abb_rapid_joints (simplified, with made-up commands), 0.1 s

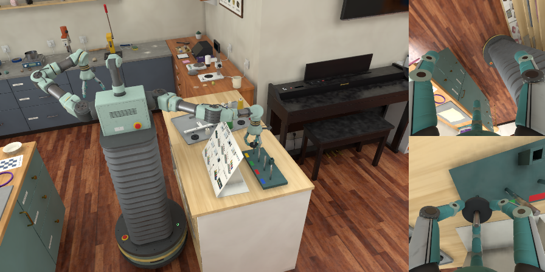R joints 92 139 -104 64 -113 93 -58, -176 -749 104, 1 0 -100, -70 72 0, 52, tips 0 -34 146, 30 17 146, -30 16 146. L joints 117 45 -87 112 -109 128 -64, 404 205 378, 0 0 -100, 0 -100 0, 142, tips 0 82 147, 71 -41 147, -71 -41 147. Torso joints 440. Base. Camera -1569 -120 1232, 80 -18 -57, -25 -97 -5
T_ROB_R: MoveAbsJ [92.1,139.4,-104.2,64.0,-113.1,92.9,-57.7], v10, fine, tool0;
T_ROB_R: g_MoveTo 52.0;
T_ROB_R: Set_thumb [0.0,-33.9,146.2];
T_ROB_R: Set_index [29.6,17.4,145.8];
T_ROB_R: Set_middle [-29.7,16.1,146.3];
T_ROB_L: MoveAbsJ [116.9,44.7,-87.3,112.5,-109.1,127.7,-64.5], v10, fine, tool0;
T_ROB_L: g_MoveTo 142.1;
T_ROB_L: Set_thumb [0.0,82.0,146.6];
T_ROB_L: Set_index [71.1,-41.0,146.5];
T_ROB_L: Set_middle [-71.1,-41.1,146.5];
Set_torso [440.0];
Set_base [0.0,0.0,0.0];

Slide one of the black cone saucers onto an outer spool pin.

T_ROB_R: MoveAbsJ [98.3,138.7,-108.6,61.2,-115.4,89.8,-57.5], v300, fine, tool0;
T_ROB_R: g_MoveTo 37.1;
T_ROB_R: Set_thumb [0.0,-24.5,143.4];
T_ROB_R: Set_index [18.8,10.9,142.4];
T_ROB_R: Set_middle [-18.5,9.0,142.5];
T_ROB_L: MoveAbsJ [117.2,44.6,-87.4,112.2,-109.1,128.0,-64.8], v20, fine, tool0;
Set_torso [437.6];
Set_base [-0.2,0.0,0.0];
